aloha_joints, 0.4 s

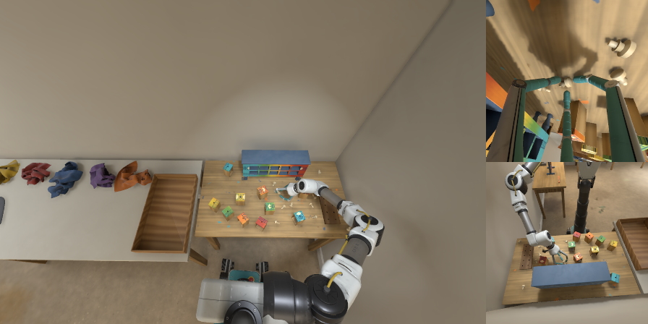R joints 59 47 -96 67 -77 36 39, 603 -208 825, 24 37 -90, -85 52 -1, 30, tips 0 -21 200, 19 11 200, -19 11 200. Torso joints 529. Base. Camera 46 -5 2041, 54 5 -84, 8 -100 -1
[1.033, 0.823, -1.668, 1.173, -1.338, 0.633, 0.677, 0.17, 0.000, -0.021, 0.200, 0.019, 0.011, 0.200, -0.019, 0.011, 0.200, 0.529, 0.000, 0.000, 0.000]

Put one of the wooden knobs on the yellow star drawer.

[1.027, 0.815, -1.669, 1.163, -1.340, 0.626, 0.680, 0.15, 0.000, -0.019, 0.200, 0.016, 0.009, 0.200, -0.016, 0.009, 0.200, 0.529, 0.000, 0.000, 0.000]
